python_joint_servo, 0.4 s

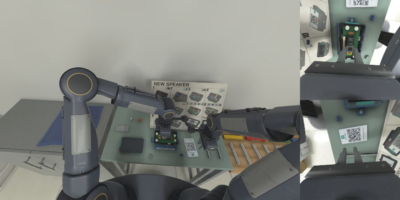R joints -27 17 -34 131 -19 35 -83, 324 -243 71, 0 0 -100, 100 3 0, 21. L joints -12 49 38 105 -49 60 -12, 365 -51 88, 0 -3 -100, -100 0 0, 23. Torso joints 532. Base. Camera 52 4 695, 68 5 -73, 7 -100 0
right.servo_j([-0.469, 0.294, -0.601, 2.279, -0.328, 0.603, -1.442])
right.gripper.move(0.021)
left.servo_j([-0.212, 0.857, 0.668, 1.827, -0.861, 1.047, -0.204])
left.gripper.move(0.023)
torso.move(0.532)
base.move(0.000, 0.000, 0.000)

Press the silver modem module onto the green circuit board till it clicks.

left.servo_j([-0.214, 0.861, 0.662, 1.830, -0.868, 1.038, -0.199])
left.gripper.move(0.013)
